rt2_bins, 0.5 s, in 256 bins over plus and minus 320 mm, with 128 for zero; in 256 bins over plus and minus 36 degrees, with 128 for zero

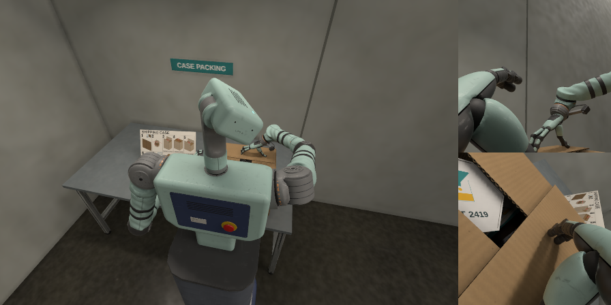R 544 -73 313, 0 1 -100, 0 100 1, 81, tips 13 -31 88, 18 110 89, 3 111 91. L 329 164 389, 13 -96 -25, -66 10 -74, 81, tips 13 31 89, 18 -110 90, 3 -111 91. Base. Camera -441 -128 1157, 75 16 -64, 20 -98 0

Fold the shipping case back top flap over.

0 128 128 128 128 128 128 0 128 128 128 128 128 128 128 128 128 121 110 125 112 141 139 0 128 128 128 128 128 128 128 128 128 128 128 128
